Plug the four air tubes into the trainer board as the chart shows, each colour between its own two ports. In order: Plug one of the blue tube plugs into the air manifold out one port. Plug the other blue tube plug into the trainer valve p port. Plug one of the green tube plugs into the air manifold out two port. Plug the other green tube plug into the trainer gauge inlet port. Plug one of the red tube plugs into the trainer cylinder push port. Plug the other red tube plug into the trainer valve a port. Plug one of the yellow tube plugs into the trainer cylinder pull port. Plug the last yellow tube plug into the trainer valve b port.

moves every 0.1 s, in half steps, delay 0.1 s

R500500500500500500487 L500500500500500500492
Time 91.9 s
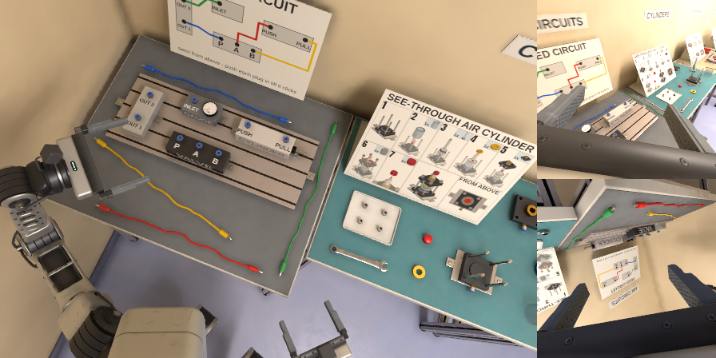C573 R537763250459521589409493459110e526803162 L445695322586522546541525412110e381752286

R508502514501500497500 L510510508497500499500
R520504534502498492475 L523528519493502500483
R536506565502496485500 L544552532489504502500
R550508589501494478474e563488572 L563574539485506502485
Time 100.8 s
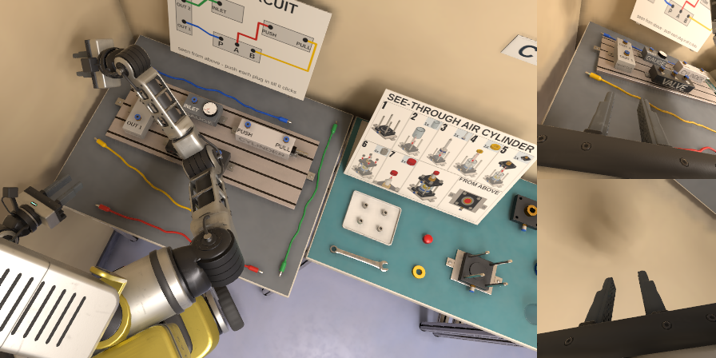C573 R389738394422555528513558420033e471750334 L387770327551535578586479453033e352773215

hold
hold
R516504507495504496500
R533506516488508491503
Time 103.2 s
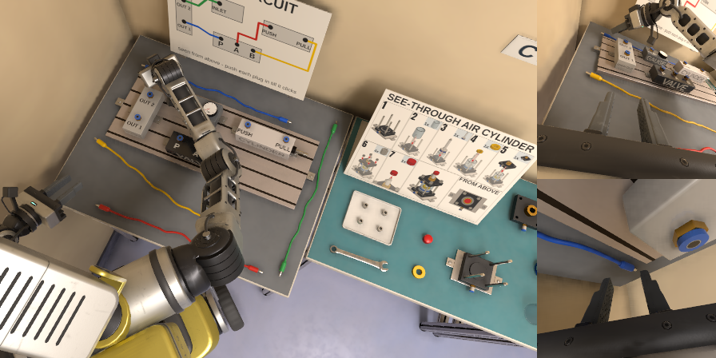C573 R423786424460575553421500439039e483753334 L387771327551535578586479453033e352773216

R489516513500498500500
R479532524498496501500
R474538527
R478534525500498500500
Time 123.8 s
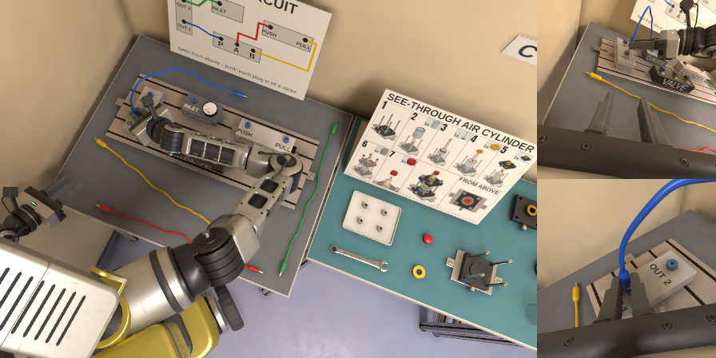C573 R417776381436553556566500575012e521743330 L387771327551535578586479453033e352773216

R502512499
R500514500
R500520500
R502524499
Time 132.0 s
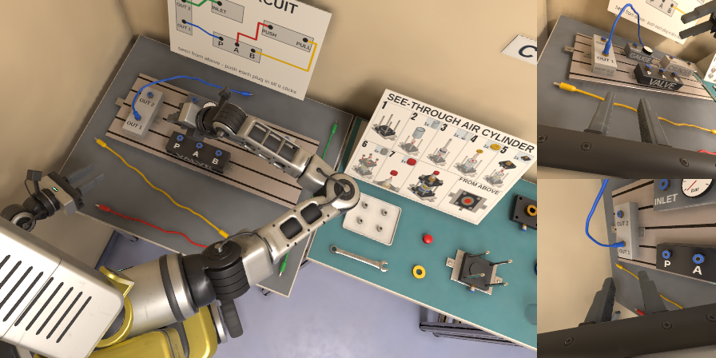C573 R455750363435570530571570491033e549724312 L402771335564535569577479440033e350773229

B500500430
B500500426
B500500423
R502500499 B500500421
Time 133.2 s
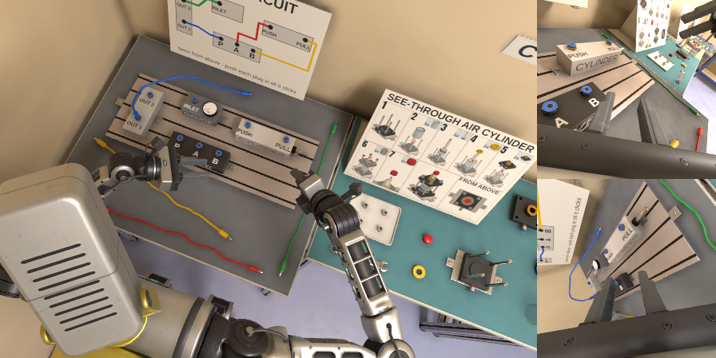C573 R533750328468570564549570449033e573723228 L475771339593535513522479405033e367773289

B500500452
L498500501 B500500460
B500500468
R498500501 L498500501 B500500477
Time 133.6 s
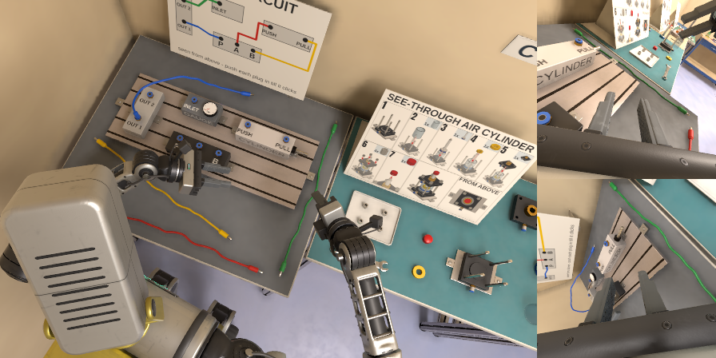C573 R544750315477570568541570442033e571724209 L488771334594535500508479403033e376773300

B500500487
R499500503 L498500501
R499500503
hold
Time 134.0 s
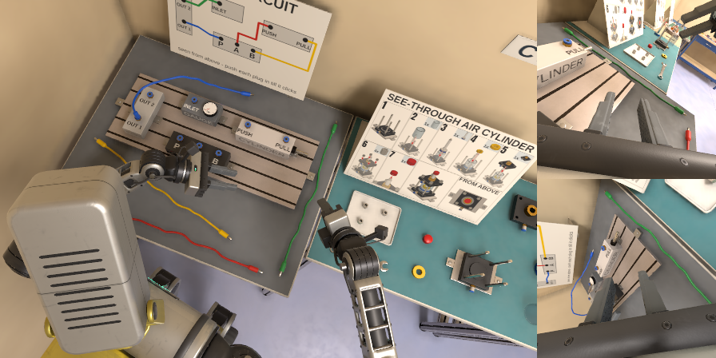C573 R547750312479570569540570441033e569724203 L491771332594535497505479402033e379773303

hold
L500502528499494510520
L498504559496490521540
L493504595494484529539
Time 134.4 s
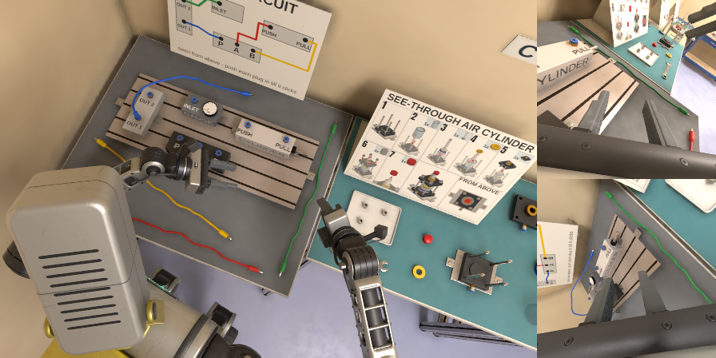C573 R547750312479570569540570441033e570724204 L491771336592540500509479403063e379773304

L490502620494478536531
L487496631495474538500
L488494633498474536500
L488496633500472535500
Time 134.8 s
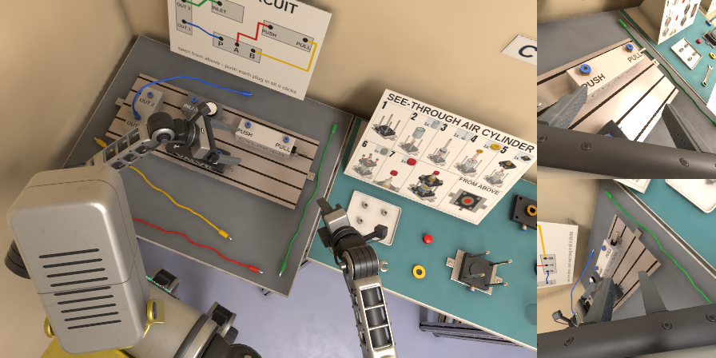C573 R547750312479570569540570441033e570724204 L489771362578562511530479407104e388766320

L488500633500470535500
L492516628501466537500
L499528617504464535500
L507534582506470529500
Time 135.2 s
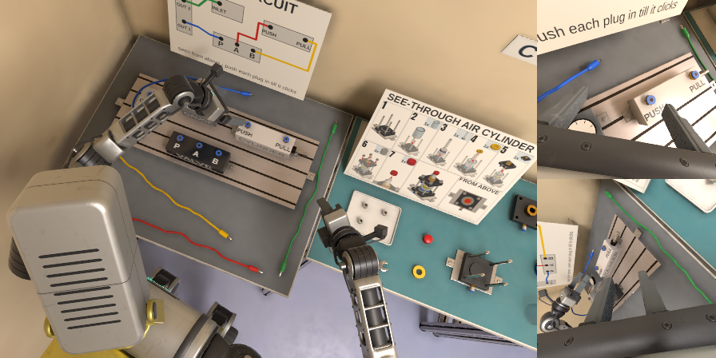C573 R547750312479570569540570441033e570724204 L487773390554580526555490417104e401753333

L509534546505480520500
L506522518504488511500
L502510503504496502500
hold
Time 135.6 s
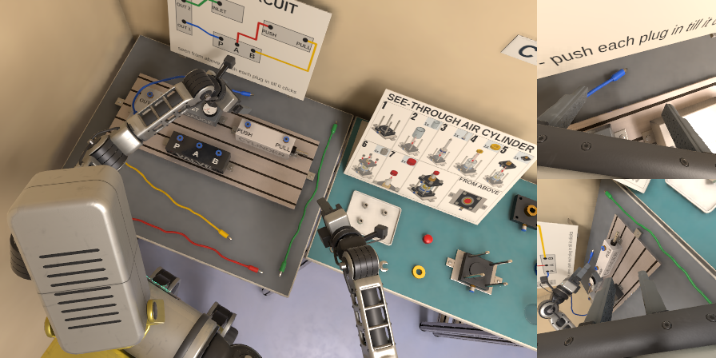C573 R547750312479570569540570441033e570724204 L488778399539585535566500425104e412748336

hold
L504512507500500500506
L506526515
L508532518500502500500
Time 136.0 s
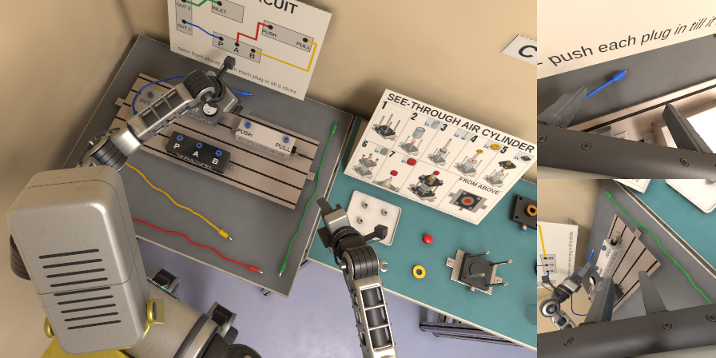C573 R547750312479570569540570441033e570724204 L489780400540585535566500425110e412748336

L510534517
L513536518
L514536515500502500500
L512526512
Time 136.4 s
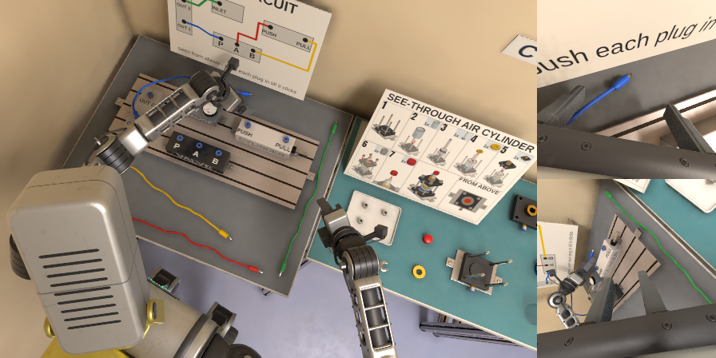C573 R547750312479570569540570441033e570724204 L491788404540585534565500424110e416747336

L509516507
L505508501
L501504497499502503478
L502502492498508504500
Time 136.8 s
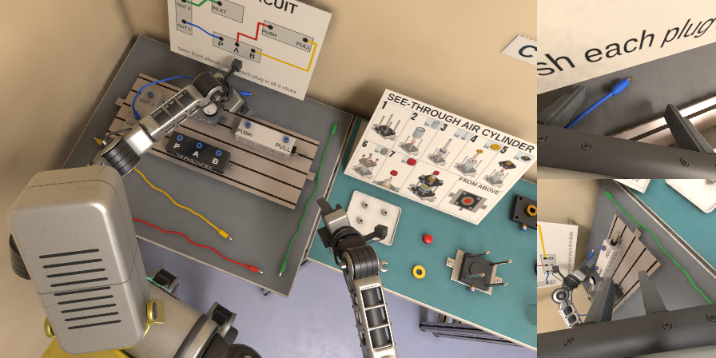C573 R547750312479570569540570441033e570724204 L493791405540585534565500424108e420746335

L503502486496512505465
L502502485495512508500
L501502483495512508476
L502502485494510506500
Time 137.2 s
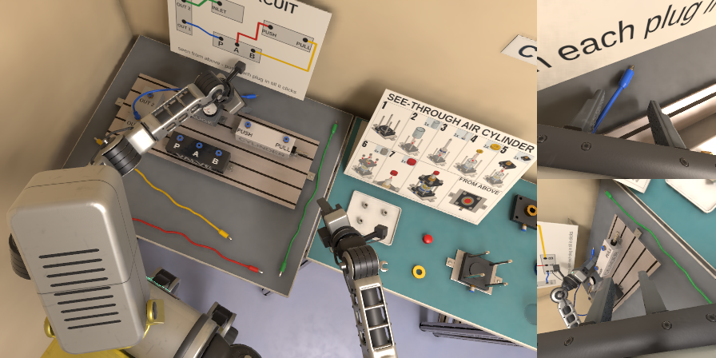C573 R547750312479570569540570441033e570724204 L493792403539588528558500419045e421745336

L502502487496508505500
L502500492498506504500
hold
hold
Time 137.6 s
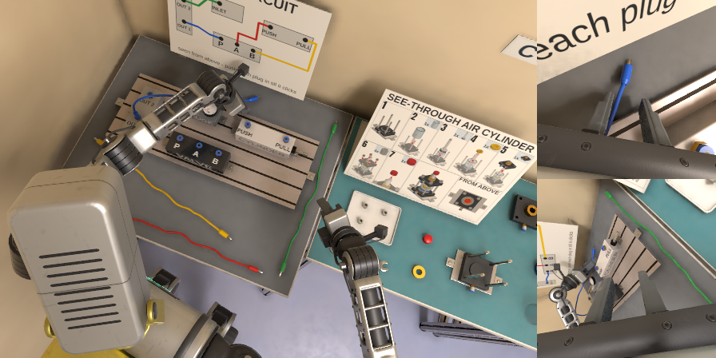C573 R547750312479570569540570441033e570724204 L494792400538590524554500416036e422744336

hold
hold
L510502508504494495500
L518504515507488491500
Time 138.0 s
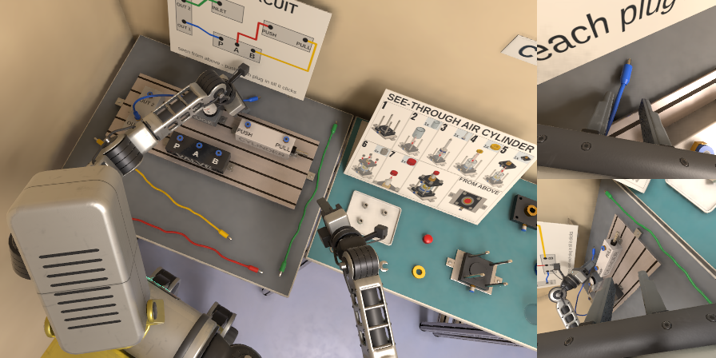C573 R547750312479570569540570441033e570724204 L494792400538589524554500416036e422744336

L524506516507484489500
L525506518509482488500
L526508520510482489500
L525510518510484489500
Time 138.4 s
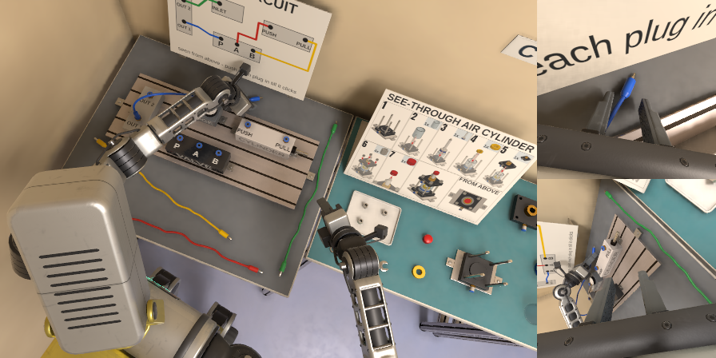C573 R547750312479570569540570441033e570724204 L499793404541584535564500423036e424745335

L522506513508488490500
L512506509506490494500
L508502505
hold
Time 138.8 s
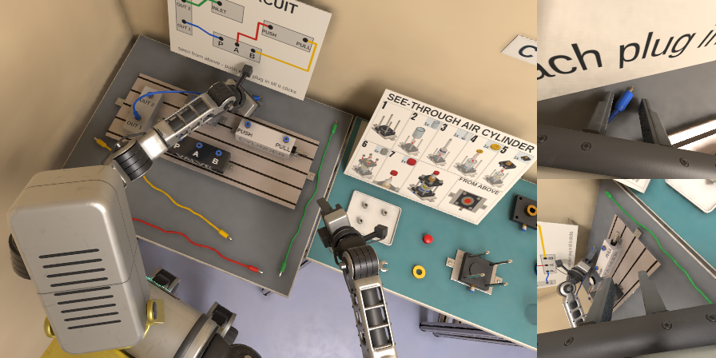C573 R547750312479570569540570441033e570724204 L503795407542580542570500429036e428745333

hold
hold
hold
L498502501
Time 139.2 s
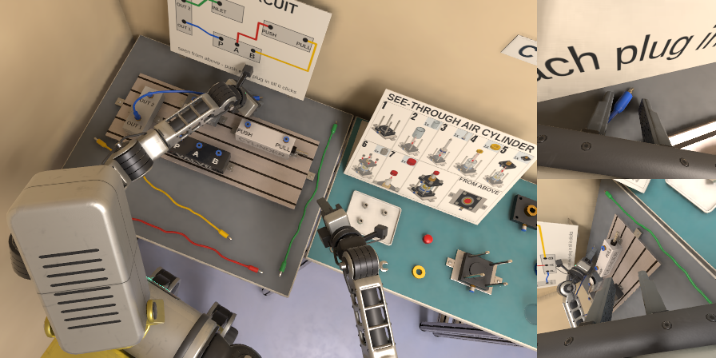C573 R547750312479570569540570441033e570724204 L503795407542580543570500429036e428745333

hold
hold
hold
L501500502500500500494
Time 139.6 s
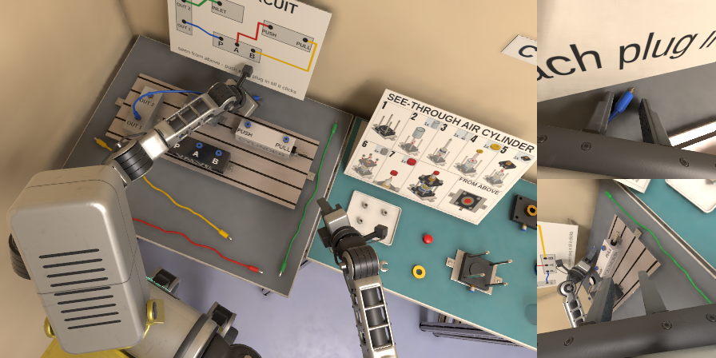C573 R547750312479570569540570441033e570724204 L503795407542580543570500429036e428745333

L501502502500500500464
hold
hold
hold
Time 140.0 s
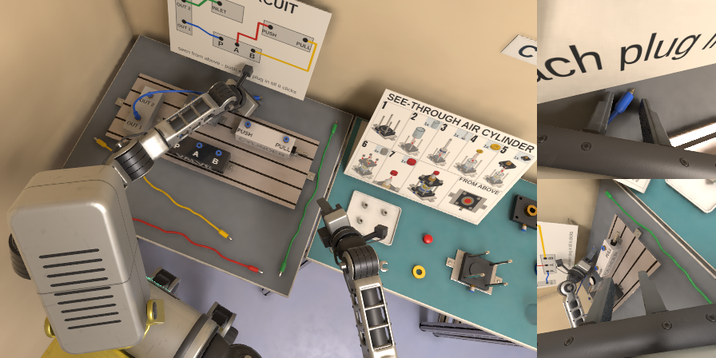C573 R547750312479570569540570441033e570724204 L503795407542580543571500429036e429744333

hold
hold
hold
hold
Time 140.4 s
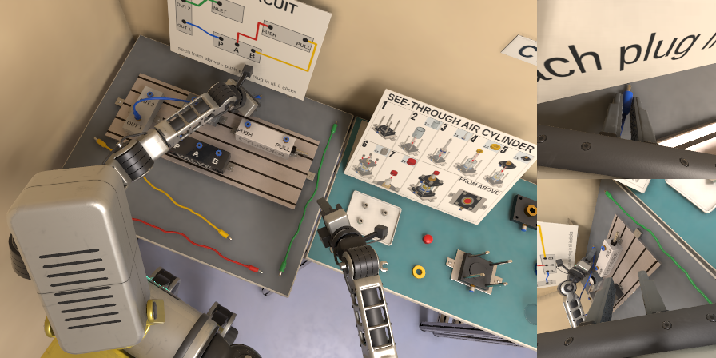C573 R547750312479570569540570441033e570724204 L503795407542580542570500429012e429744333

hold
L499484498505506504500
L495466496509514511500
L487454489516524519500
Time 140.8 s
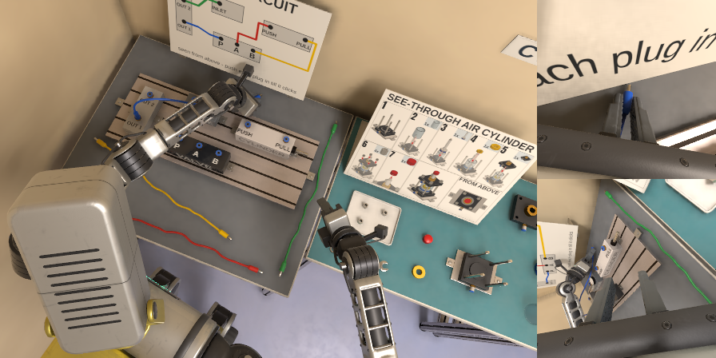C573 R547750312479570569540570441033e570724204 L503793407542580543568504427012e428744333

L482450481520534525500
L472454472523538531500
L466458467523538531500
L461462458521538532500
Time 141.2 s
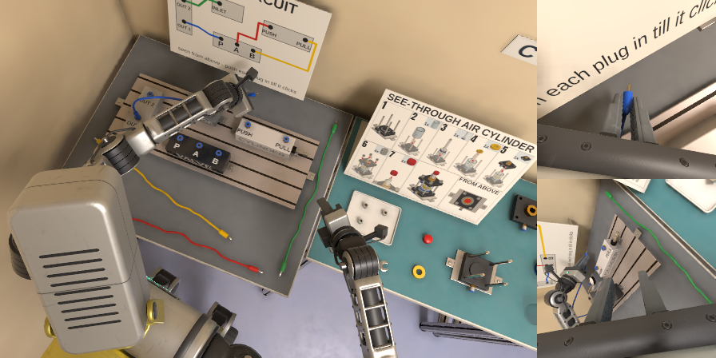C573 R547750312479570569540570441033e570724204 L498782402537581546545528415012e420745336

L456464454519538533500
L453468451520540534500e445498509
L449472449519540535500
L447476446518538534500
